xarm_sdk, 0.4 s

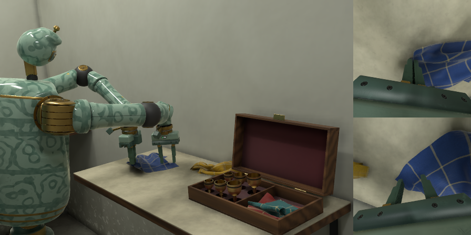R 598 -49 29, 1 -2 -100, -72 69 -2, 41. L 456 -1 51, 0 0 -100, 85 52 0, 2. Base. Camera -373 -1504 586, 57 80 -21, 80 -59 -8
right.set_servo_cartesian([597.7, -49.3, 29.3, -179.0, -0.3, -134.0])
right.set_gripper_position(318)
left.set_servo_cartesian([456.4, -1.0, 51.1, 179.7, -0.2, 121.3])
left.set_gripper_position(15)
base.move(0.0, 0.0, 0.0)

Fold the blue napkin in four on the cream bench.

right.set_servo_cartesian([594.0, -46.5, 31.1, -178.9, -0.3, -134.0])
right.set_gripper_position(317)
left.set_servo_cartesian([456.3, -1.2, 51.0, 179.7, -0.2, 121.4])
left.set_gripper_position(0)
